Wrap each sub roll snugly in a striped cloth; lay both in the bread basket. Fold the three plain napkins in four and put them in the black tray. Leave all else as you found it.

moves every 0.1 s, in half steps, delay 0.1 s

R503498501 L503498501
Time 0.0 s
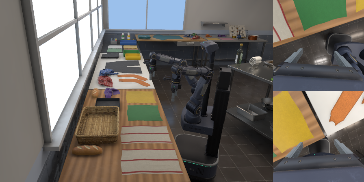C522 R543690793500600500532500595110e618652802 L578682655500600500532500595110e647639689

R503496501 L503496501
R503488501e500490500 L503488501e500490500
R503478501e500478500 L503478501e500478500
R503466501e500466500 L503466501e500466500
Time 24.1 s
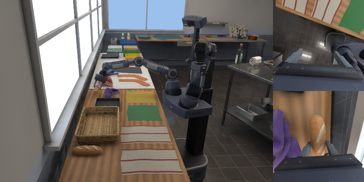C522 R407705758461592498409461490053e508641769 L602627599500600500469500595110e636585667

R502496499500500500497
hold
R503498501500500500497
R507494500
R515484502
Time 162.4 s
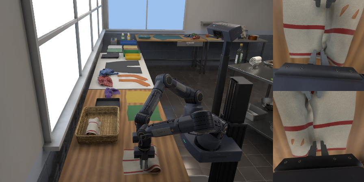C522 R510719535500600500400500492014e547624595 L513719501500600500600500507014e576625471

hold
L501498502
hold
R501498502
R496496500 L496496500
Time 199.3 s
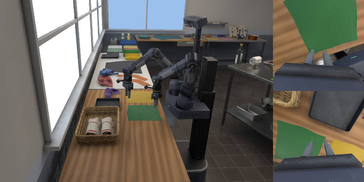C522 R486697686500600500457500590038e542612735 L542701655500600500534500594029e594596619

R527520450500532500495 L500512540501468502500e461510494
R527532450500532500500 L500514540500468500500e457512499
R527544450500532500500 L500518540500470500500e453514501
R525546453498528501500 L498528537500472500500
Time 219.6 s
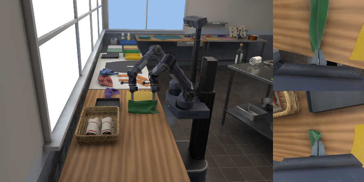C522 R495703682502596471496530595002e543607746 L540703684501595470496530595002e556604639

R501514521490500499500 L501514521490500499500
R501514521490500499500 L501514523490500499500e465522534
R501516521491500501500 L502516522490500499500
R500516522491500501500 L501516521491500501500
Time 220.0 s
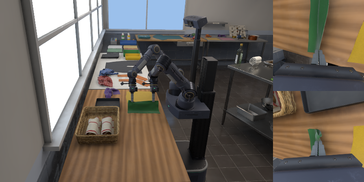C522 R494707686502593463496537593002e540608753 L540707688502593463496537593002e548609647

R501514521490500499500 L501516521491500501500
R502514522490500499500 L500516522490500499500
R502516522490500499500 L501516521490500499500
R501516521490500499500 L501516521491500501500
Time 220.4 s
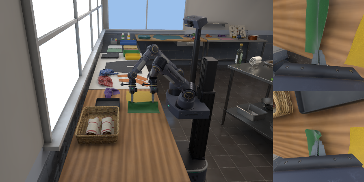C522 R494710691502590457496543590002e538609760 L540710692502590456496544590002e543613656

R500516519491500501500 L501516521491500501500
R501516521491500501500 L501516521490500499500
R501516521490500499500 L501516521490500499500
R501516521490500499500 L500516519491500501500
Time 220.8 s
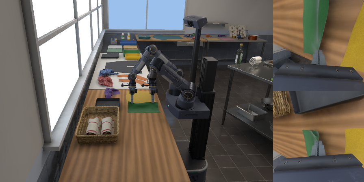C522 R494714695502587450496550587002e535612767 L539714697503586450496550586002e539617665

R500516519490500499500 L500518519491500501500
R502514518491500501500 L502516518493502500500
R502512515493500500500 L502514515493500500500
R502510511496500500500 L502508511496500500500
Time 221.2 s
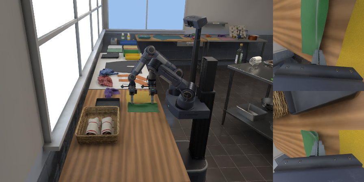C522 R494717699502583445497555583002e533616774 L539718701502583444497556583002e537621673

R500506507496500500500 L503506508497500499500
R502502503
hold
hold
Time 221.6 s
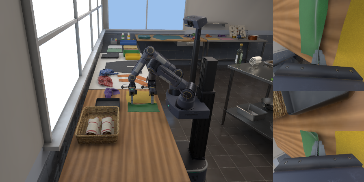C522 R494719701502582442496558582002e532617776 L539719703503582443497557582002e537622675

hold
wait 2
R501498497 L502500496
hold
R501500497
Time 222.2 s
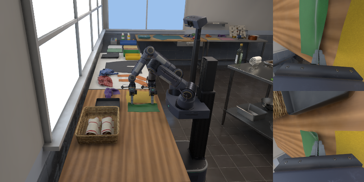C522 R494719700502582443496558582002e532617776 L539719702503582443497557582002e537622675

hold
hold
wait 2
R502496499 L502496499e496506498
R502496499500500500512 L502496499500500500512
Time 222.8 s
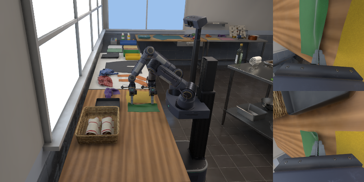C522 R494719700502582443496558582002e532617776 L539719702503582443497557582002e537622674

R502496499
L502498499
hold
hold
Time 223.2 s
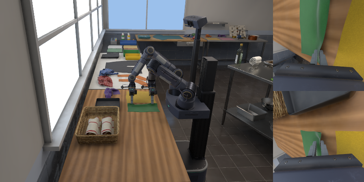C522 R494718700502582443497558582014e532617776 L539719702503582443497557582014e537622674

hold
R503496501 L503498501
R502490503 L502490503
R503482508 L501482509
R501478509 L502480511
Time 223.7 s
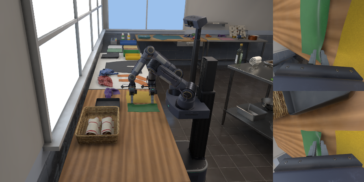C522 R494717701503582443497558582014e534616776 L539717703503582443496557582014e537621674

R501478509 L502480511
R501480509 L501478509
R502480511 L501480509
R502486506 L502488506
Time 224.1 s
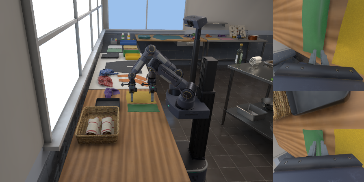C522 R494712704502582443497558582014e536613778 L539713705503582443497557582014e539619675

hold
hold
hold
R503494501504496502500 L503494493503502501500
R502488506508494505503 L506488487508506497503
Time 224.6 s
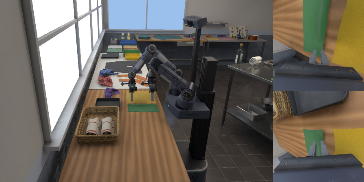C522 R494712704503582443496557582014e537613778 L539712705503582443497557582014e539619674

R502480511512490507500 L508480479514508496500
R501476513514486508506 L507476474520512494506
R501472513517480508500 L507472470525514494500e520470412
R501472516521480510503 L506470465528516492503
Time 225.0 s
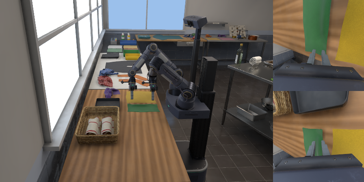C522 R494708706503587450486550586020e540608774 L540708701501588453505547588020e542613661

R501476516521478510500 L506474465529516493500
R500482512521478510500 L506482468527516494500
R503490508516476511500 L504492469522522493500
R504496502511474510500 L501498468516528495500
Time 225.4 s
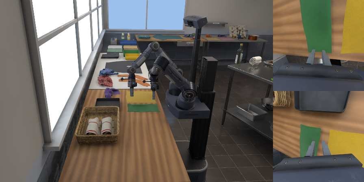C522 R493703709503593464468535588023e543604770 L541703694501596472518528594023e550608642

R506500501508470509500 L498500468512530497500
R507500500507470507503 L497498466510532496503
R509500499507470507500 L494498464510532496500e527504445
R508500497505470508500 L491498463510532496504
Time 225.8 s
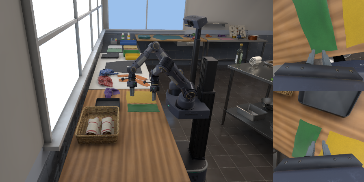C522 R494703709504596471448527581024e543605769 L541703687499598480540519590023e557607631

R510500496505468508500 L489500464511532498500
R514498496505468508500 L487500465511534498500
R517498496505470508500 L487500468510534496500
R515500498505470508500 L483498470510532496500
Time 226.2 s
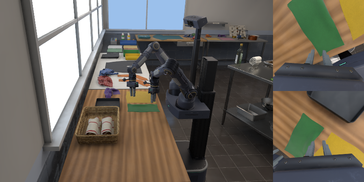C522 R496703709504597476429520568026e543604768 L538704679497599489561511578027e564608620

R514500496505470508503 L483498473511532498500
R517498494507470507500 L482500476511532498500
R519498493507470507500 L483500480509532499503e511522465
R519500493505470508500 L480498484508534497500e506526468
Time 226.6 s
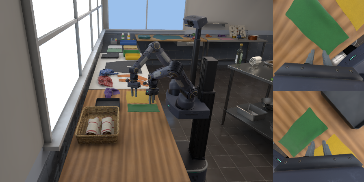C522 R499703707503598481415513551026e544604766 L534704673497600497578504562027e569611613

R520500494505470508500 L481498488510534496500e502526470
R520498494505470508500 L480500494511532498500
R523500492504468507500 L480504498507532500500
R529504489503468505500 L478508502506534501500
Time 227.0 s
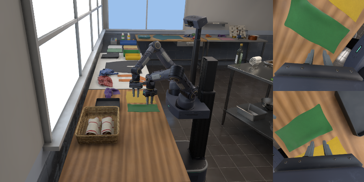C522 R503704706501599486405506531029e545603765 L529704671499600505591499542030e569616607

R536514486505468504500 L474514504504534502500
R543522482505470504503 L473520506505532504500
R545526481502472503500 L472524508505530504500
R543524482502476503500 L475522509502526503500
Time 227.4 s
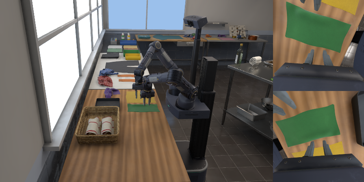C522 R511707702501599489400502508029e545603762 L523707672499600509598499518030e563623605

R533518489501482502500 L482516509501520502500e475530497
R523512492501488502500 L490512506501514502500
R514506496 L495506503
R507502500500498500500
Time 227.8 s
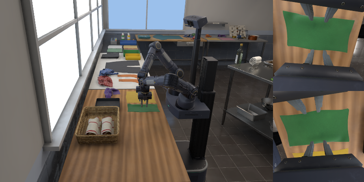C522 R517711700501600490400500496032e544603759 L520711673499600510600500504030e560627605

hold
L501498502500500500500
hold
hold
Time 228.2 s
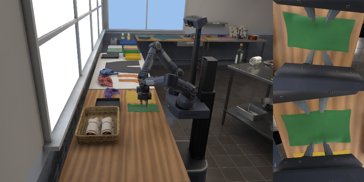C522 R518711700501599490400501496032e544603760 L519711673499599510600500504030e560627605

hold
L502498503
R502498503
hold
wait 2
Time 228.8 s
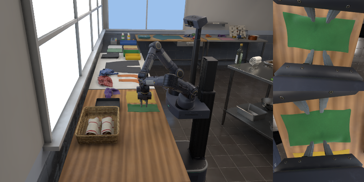C522 R518711700501599490400501496032e544603760 L519711673499599510600500504030e559627605

R501504502 L502502503
R500510500 L503508505500500500503
R501516502498500501500 L502514506
R501518502 L501520509503500501500
R501524502 L499524510
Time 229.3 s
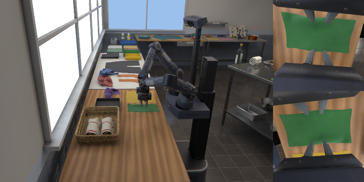C522 R517714700501599489400500496032e543604759 L519713674499599510600500504033e558629605

R502528499498500501500 L501528509
R502526499 L500526512
R501522502498500501503 L501522509501500502500
R501518502 L502516506
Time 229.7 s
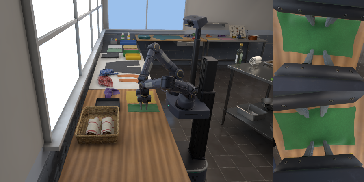C522 R517719700500599488400500496032e541606757 L519719676499599511600500504033e555632606

R501512502 L500512504
hold
R503500501500500500497 L502500503
hold
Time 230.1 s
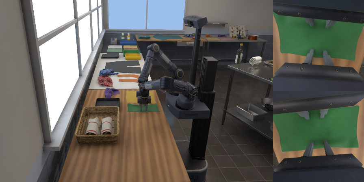C522 R517722700500599488400500496035e540607756 L519722677499599512600501505033e554633606

hold
R501500502500498500496
hold
R501500502500500500503
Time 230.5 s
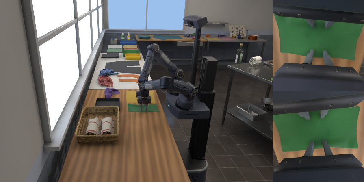C522 R517722700500599488400500495031e540607756 L519722677499599512600501504033e554633607

hold
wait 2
L501502502
R503502501 L501504502
R503504501 L501504502
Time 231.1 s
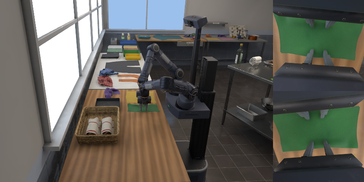C522 R517722700500599488400500495034e540607756 L519722677499599512600501504033e554633607

R503504501497500499490 L501504502502500499490
L501504502502500499490
R503504501500500500500 L501504502500500500490
hold
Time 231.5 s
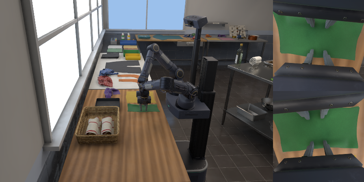C522 R517722700500599488400500495025e540607757 L519722677499599512600500504026e554633607

R501502502 L503502501
hold
R501504502500500500492 L503504501500498500493
hold
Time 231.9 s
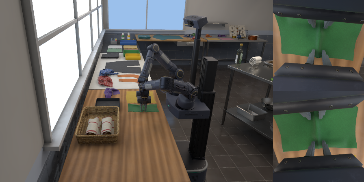C522 R517722700500599488400500495017e540607756 L519722677499599512600500505017e554633607

L500502500
R503502501
R503502501500500500491 L502504499500500500492
hold
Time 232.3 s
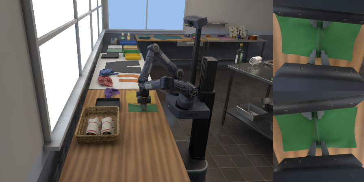C522 R517722699500599488400500495007e540607756 L519722677499599512600500505009e554633607

R501504502
hold
R503504501500500500495 L502502499500500500495
hold
R502504503 L502504499
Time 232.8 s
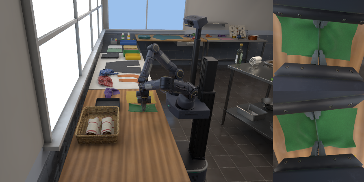C522 R517722699500599488400499495002e540607756 L519722677499599512600500505002e554633606

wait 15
R502506503
hold
R502504503
hold
hold
hold
hold
hold
hold
hold
hold
hold
hold
R502506503
hold
R502504503
hold
hold
hold
hold
hold
hold
hold
hold
hold
R502506503
hold
R502504503
hold
hold
hold
hold
hold
hold
hold
hold
R502500503 L502500499
R504494502 L502494499
R504484502 L500484500
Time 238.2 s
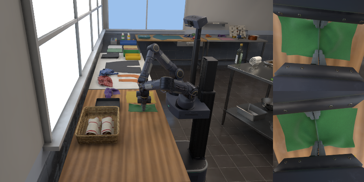C522 R517722700500599488400500495002e540607756 L519721677499599512600500505002e554633606

R503474501 L503474501
R501468502 L503468501
R501464502 L503464501
R501464502 L501464502
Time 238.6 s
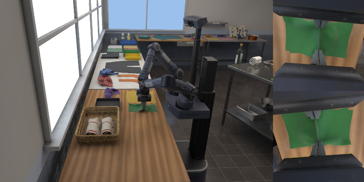C522 R517715699500599488400500495002e543604759 L519715677499599512600500505002e557629607

R501464502 L501464502
R501464502 L501464502e511490498
R499462503 L501462502
R498464501 L501464502
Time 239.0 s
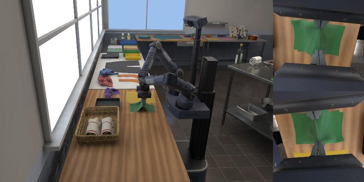C522 R517708700500599488400500495002e546602762 L519707677499599512600500505002e559626607

R499464503 L501464502
R499464503 L498464501
R499464503 L499464503
R499464503 L499464503
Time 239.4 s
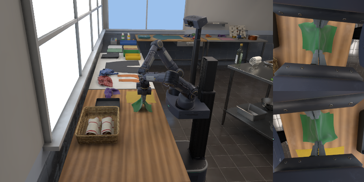C522 R517700700500599488400500495002e549599764 L519700677499599512600500505002e562622607

R498464504 L498464504
R498464504 L497464502
R498464504 L498466504e504494502
R497466502 L498468504e503496501
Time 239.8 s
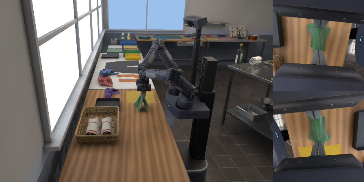C522 R516692700500599488400500495002e552597766 L518692678499599512600500505002e563619608

R498472504 L498470504
R498478504 L499478503
R499486503 L499486503
R501492502 L500492500
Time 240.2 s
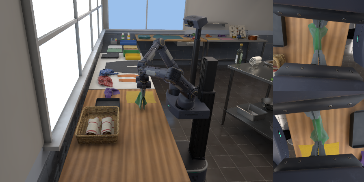C522 R515688701500599488400500495002e553596768 L517688678499599512600500505002e564618609

hold
hold
hold
hold
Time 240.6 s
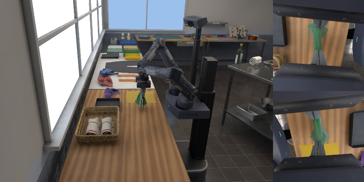C522 R515687701500599488400500495002e554596768 L517687678499599512600500505002e564618609

hold
hold
hold
hold
